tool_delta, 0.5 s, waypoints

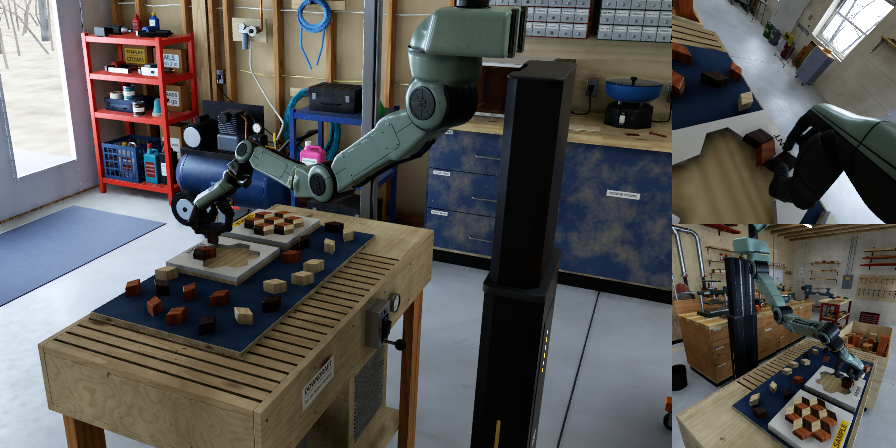R -354 740 1856, 2 100 -2, -100 2 -9, 13, tips 23 33 129, 24 77 131, 8 53 76, -13 51 68. Base. Camera 827, 0 36 93, 100 0 0

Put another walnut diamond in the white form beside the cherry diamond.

R500502514500497500487t500506497i501493497m500500500r500500501 B500500500
